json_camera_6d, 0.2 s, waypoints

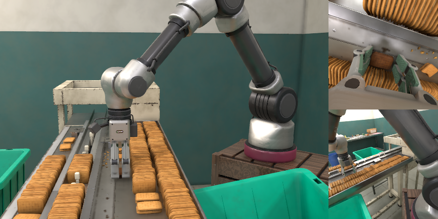R -126 167 949, -1 98 20, -13 -19 97, 64. Camera 366, 0 -98 -19
{"arm": {"position": [-0.126, 0.167, 0.949], "rotation": [-0.992, 0.019, -0.128, -0.129, -0.195, 0.972], "gripper": 0.064}}

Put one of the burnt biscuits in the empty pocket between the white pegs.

{"arm": {"position": [-0.125, 0.167, 0.949], "rotation": [-0.992, 0.018, -0.128, -0.129, -0.195, 0.972], "gripper": 0.053}}
